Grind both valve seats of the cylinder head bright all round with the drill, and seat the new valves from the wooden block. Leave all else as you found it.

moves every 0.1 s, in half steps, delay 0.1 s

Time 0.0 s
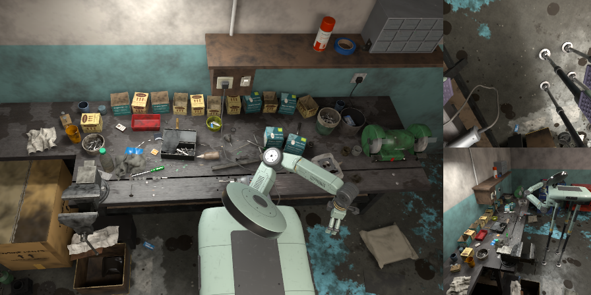C556 R650880411504600493475495403120e582847470

hold
B496500502
B486499507
B472497515
B458496523
B446495529
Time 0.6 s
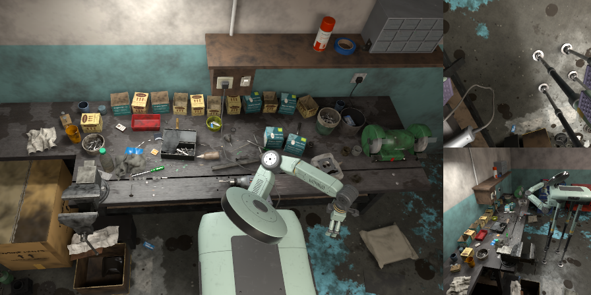C556 R649880405504600493479494402120e579847461

B439494532
B434493534
B435493535
B438494533
B446494529
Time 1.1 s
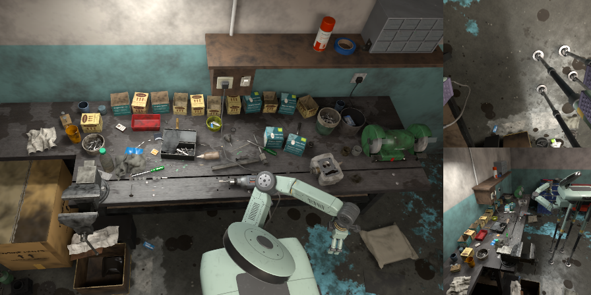C556 R647879384505600494490495401120e570847432

B456496523
B470497516
B484499509
hold
hold
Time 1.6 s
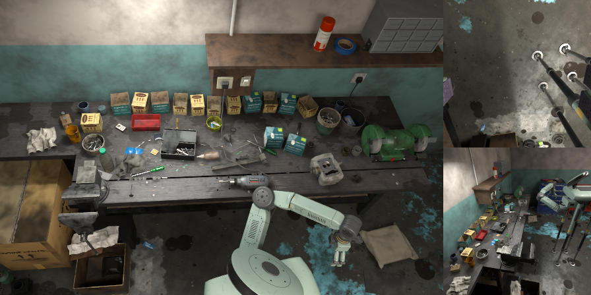C556 R647879375505600495496495400120e568847419

hold
hold
hold
hold
R500500502500500500460
R497502506502496498500
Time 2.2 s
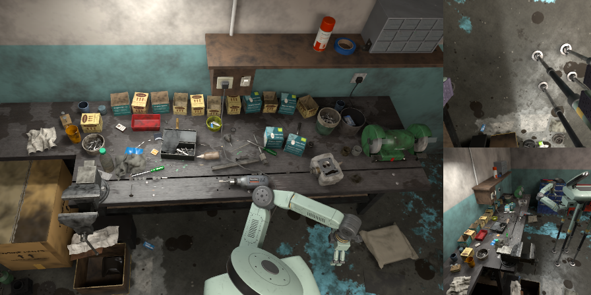C556 R646880376505600494495495400120e568847420

R492502513505492497500
R482506524509486493500
R475508535514480490500
R469510544516474486500
R466512552518470484500
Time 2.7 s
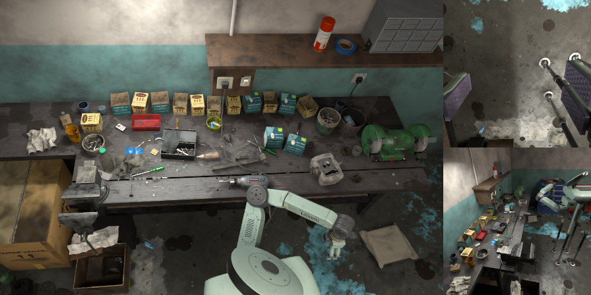C556 R642881383513599505510503401082e557845421

R464512553520468485500
R464512553520468485500
R462512553520468485500e436496499
R464512553518468486500
R462512555520468487500
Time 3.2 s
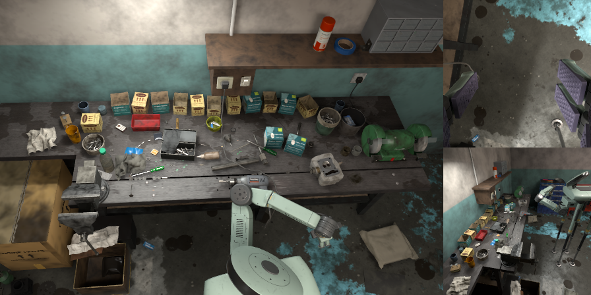C556 R632884396522594527539517409080e540843421

R462512555520468485500
R464512553520468485500e450506495
R462514555520468485500e463530507
R464512553520468485500e467526505
R462512553520468485500e464510497
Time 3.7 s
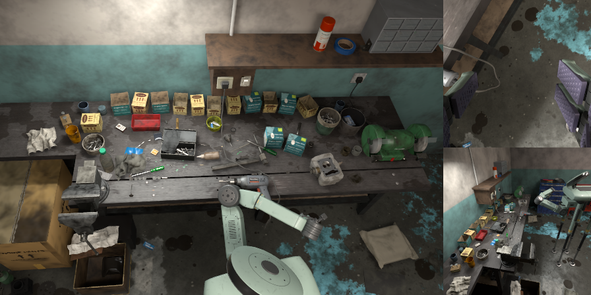C556 R623888410523584549565524428080e528847420

R462512555520468485500
R462512555520468485500
R462512553520468485500
R462512551520468487500
R462516553520468487500
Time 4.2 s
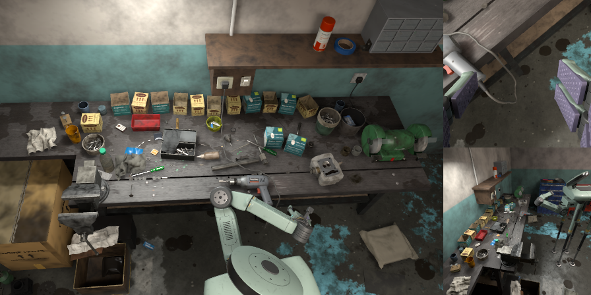C556 R613891424517571569585524454080e520846418

R462520553520468485500
R462522553520468485500
R460522553520468485500
R460522553518468484500
R460522551518468484500
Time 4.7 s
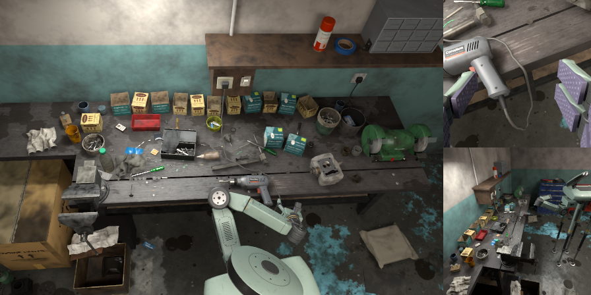C556 R603896438504556583597517484080e517847417

R460522553520468485500
R462524551520468485500e511504506
R462524551520468485500
R462522551520470487500
R465520546518472488500
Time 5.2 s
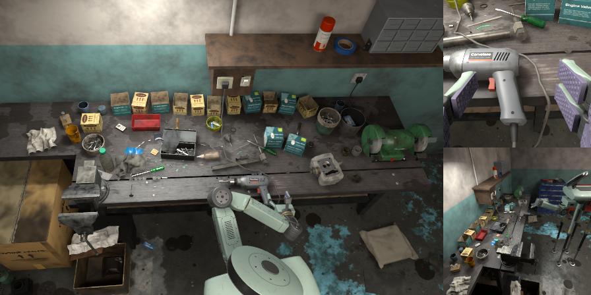C556 R593902452486541590599504514080e519850419

R470518538516476488500
R478512527511482492500
R486508516507490495500
R493504509502494498500
hold
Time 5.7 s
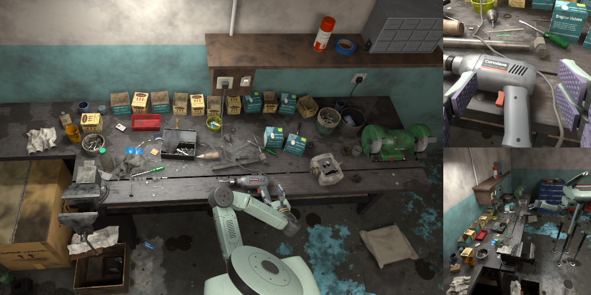C556 R588905458476534591596495528080e520853421

hold
hold
R502508500e502492500
R499518504e512486498
R499534508502500500500e518484501
R496548514e515506506
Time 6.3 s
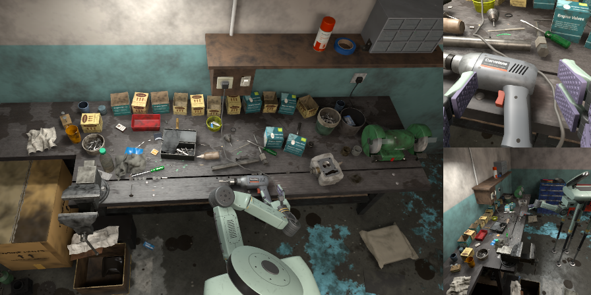C556 R588908459475534591596495528080e522852421

R496560516502500498500e512526512
R495570518502500498500e512538516
R495572520502500500500e529516512
R493566519e527512510
R493552519502500500500e517516508
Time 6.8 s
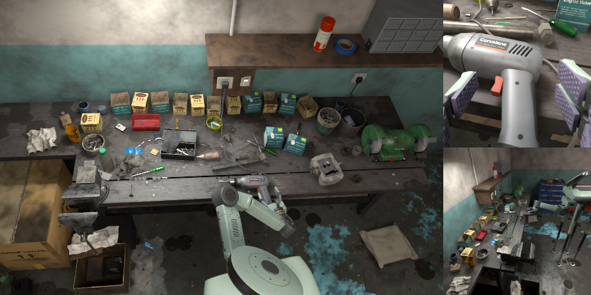C556 R587924463475532591596495528080e528857424

R493542521e505520507
R493530523
R495520521
R493514519
R495512518
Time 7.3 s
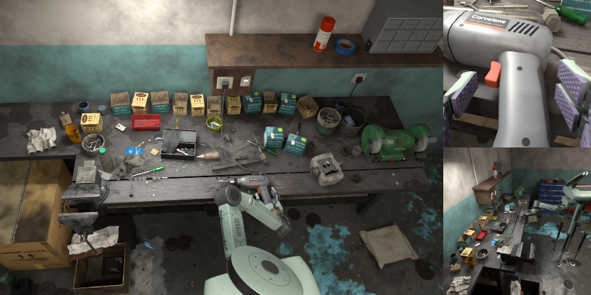C556 R585932469474531592596494529080e528861425

R496510514
R497506508
R497502504
hold
hold
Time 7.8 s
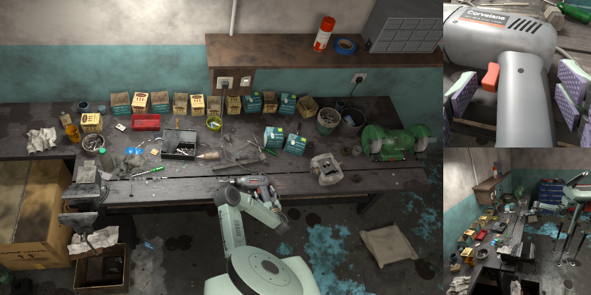C556 R584934471475531592596494528080e528862425

hold
R500500500500500500460
R502500500500500500460
R502500500500500500460
R502500500500500500460
R502500500500500500460
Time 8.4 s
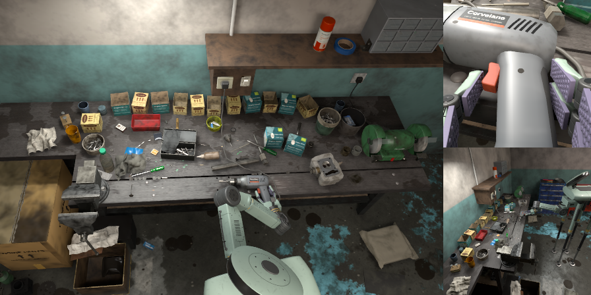C556 R584934471474531591596495529060e528862425

R504500501500500500460
R500500500500500500490
R498502500500500500490
R498502502500500500490
R498502502500500500490
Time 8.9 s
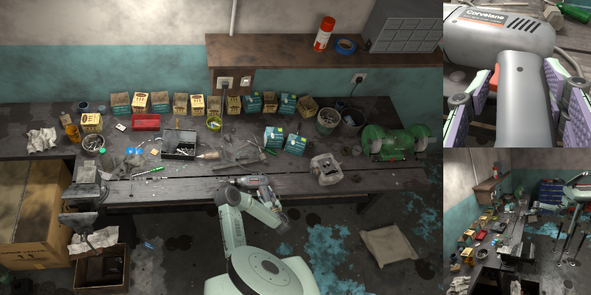C556 R585934471474531591596494529052e528862425

hold
hold
hold
hold
hold
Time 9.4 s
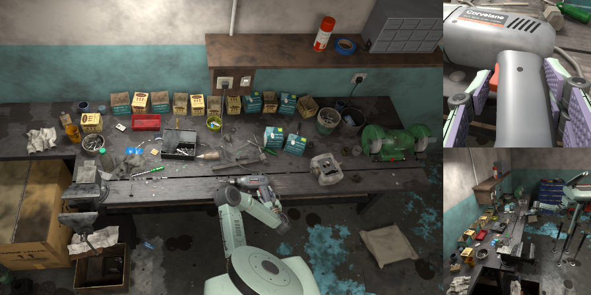C556 R585934471474531591596494529052e528862425

hold
hold
hold
R498500502498500500500
R498498502494498499500
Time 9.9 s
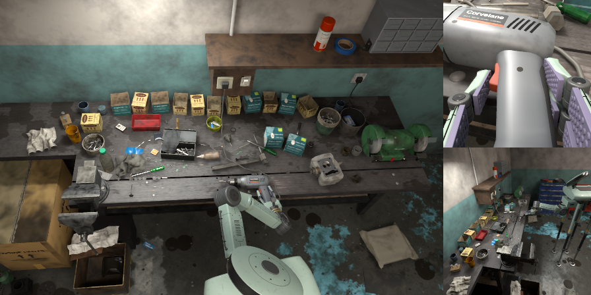C556 R585934471474531591596494529052e528862425

R498492502488496498500
R500488502480494497500
R500486502474488496500
R501482504472484496500
R503482505472478496500
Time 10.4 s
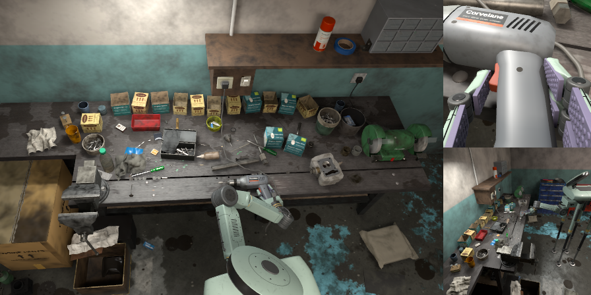C556 R585932472470548582593497536052e524859424

R505480507475474494500e512494502
R507480507477472493500e520494503
R507478509477474493500e516496502
R505480511479474491500e514504504
R500480512479472491500
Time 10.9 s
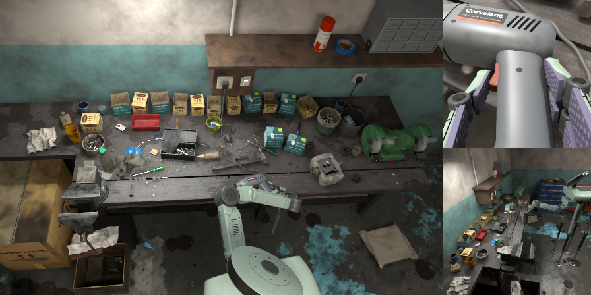C556 R586928474458566562584502555052e527858424

R500482512481474489500
R501478510481472489500
R498478512481472489500
R494480511482472487500e514488500
R492482513484474488500e510482497
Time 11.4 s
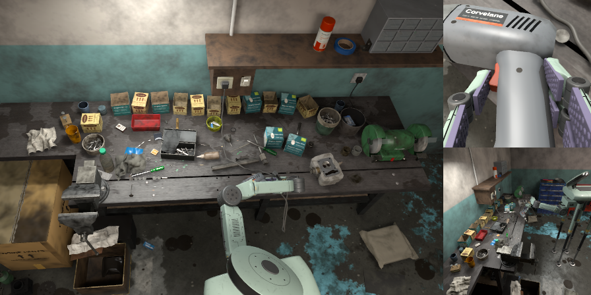C556 R585923478453581535566506575052e531860425

R490482513484474486500e506490499
R488482512484472486500e502504500
R484482512484472484500e498508502
R482482512484472482500e494502499
R480484509484472482500e493488495
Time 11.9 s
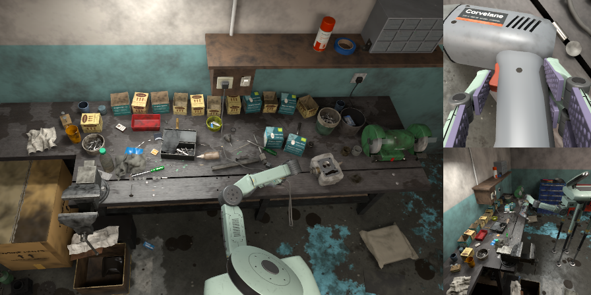C556 R582920481460591511547510588052e530860425

R480484509487472480500e489488494
R478484509489474480500e482498495
R475486508489474480500e476508497
R473486506489472478500e472510496
R471486502489472476500e463510493
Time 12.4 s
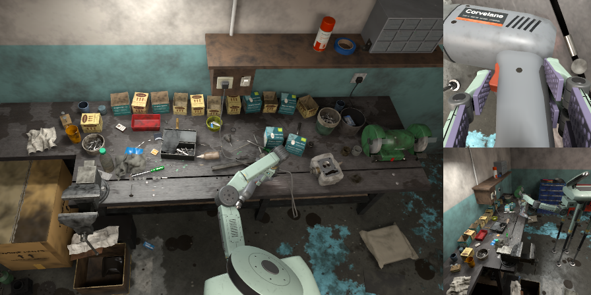C556 R577918484476597495529512595052e527860424

R472486500493474477500e455512489
R472486496499478478500e444508484
R475484490505482477500e433502476
R478482483512486475500e418498464
R481480477520488477500
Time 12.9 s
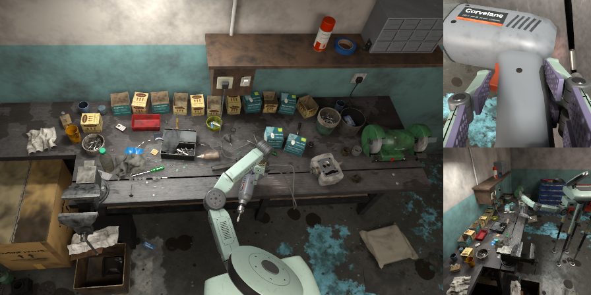C556 R570914483499600492512508599052e513862421

R484482471525492479500
R484484469527494480500
R484484469527498480500
R486486468529502480500
R487488466531504480500
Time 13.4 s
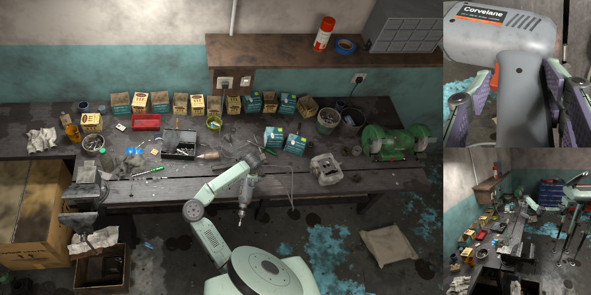C556 R565910474519596520506479598052e486863403

R486490468531506482500
R488492468531508482500
R488494468531508484500
R491496464533508484500e447558432
R489494462534506487500e451572430
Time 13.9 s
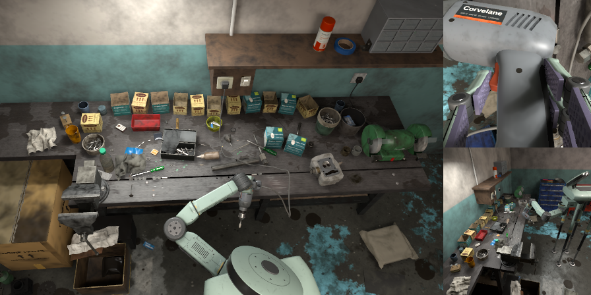C556 R563909465533585541506455589052e472869389

R497484461534506491500e461554436
R506466460529506492500
R520442462523506493500
R531418470517504494500
R547402484515504496500
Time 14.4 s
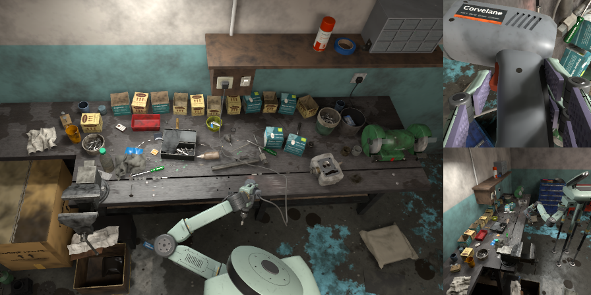C556 R564903456542569559505433574052e463881374

R561394497513506496500
R572396504513506496500
R576402509513506496500
R582408508513506496500
R587410511513506494500
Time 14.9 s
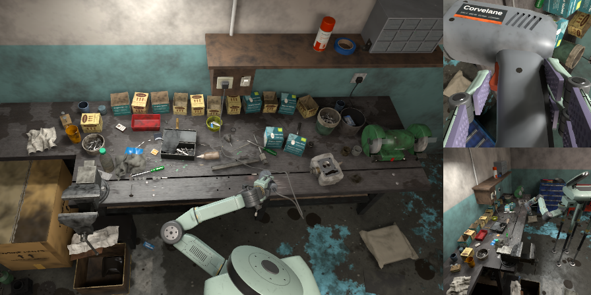C556 R583877456547562563507426567052e473865389

R593416513515506494500
R594422518515508494500
R596428520515508494500
R596432524515508494500e570460548
R599438528517508494500e579484558
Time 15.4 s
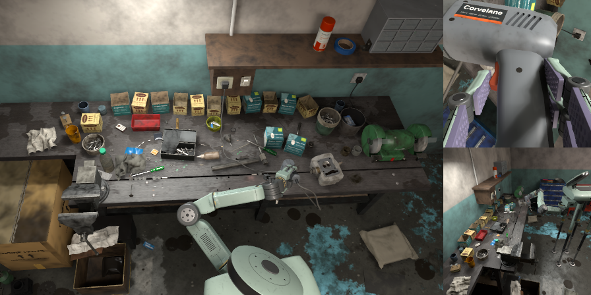C556 R606861461552554566508420560052e487855401

R600446535517510494500e584508565
R603458539519510493500
R605464545519510493500
R602472547519510493500
R602476551519510493500
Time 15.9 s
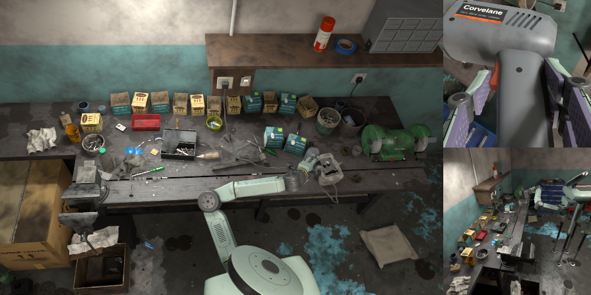C556 R632851471560543567508413548052e508853416

R599486559522512491500e576520533
R592496564523512491500e569526528
R579500566523512491500e565534526
R570506561521510493500e559538523
R555504550519508495500e550534517
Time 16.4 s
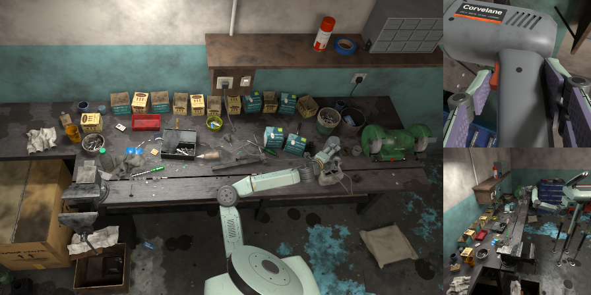C556 R657851487570527566506405532052e528859424

R534502531515506496500e527518508
R516496516510504497500e514512504
Re504510503
Re500508502
Re492504499
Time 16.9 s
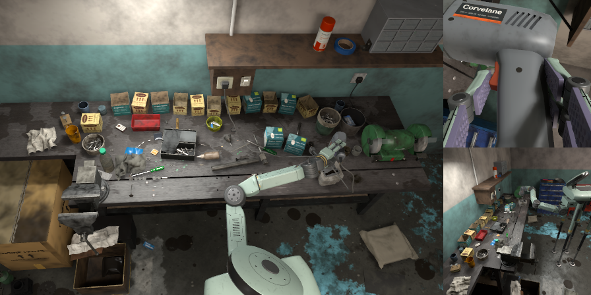C556 R664853494573522565506404526052e536863427

hold
hold
R498492498505500497500
hold
hold
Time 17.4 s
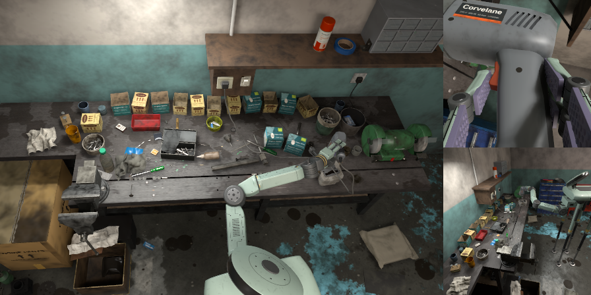C556 R664853494573522565506404526052e536863427

hold
hold
hold
hold
hold
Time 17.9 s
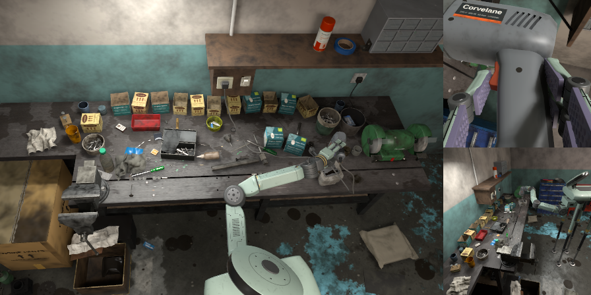C556 R664853494573522565506404526052e536863427

hold
hold
hold
hold
hold
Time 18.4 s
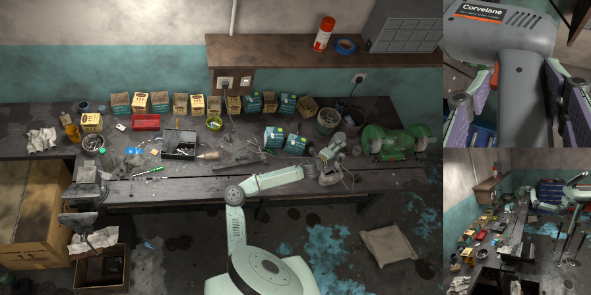C556 R664853494573522565506404526052e536863427

hold
hold
hold
hold
hold
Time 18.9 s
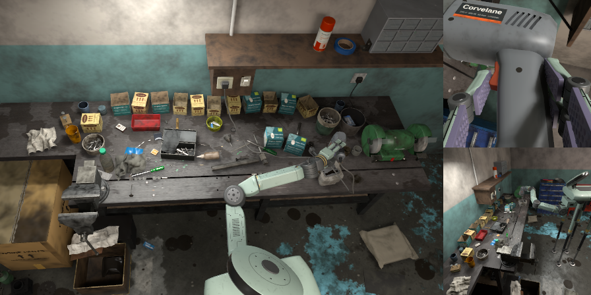C556 R664853494573522565506404526052e536863427

hold
hold
hold
hold
hold
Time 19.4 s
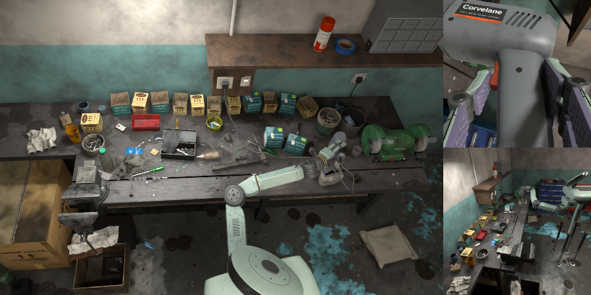C556 R664853494573522565506404526052e536863427

hold
hold
hold
hold
hold
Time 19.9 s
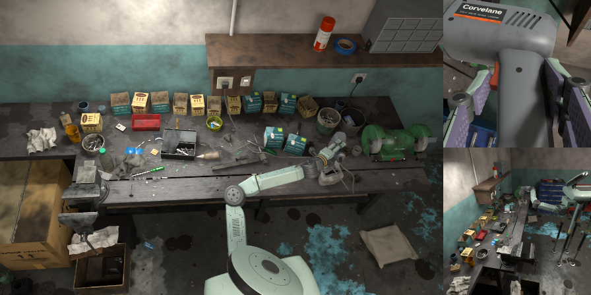C556 R664853494573522565506404526052e536863427

hold
hold
hold
hold
hold
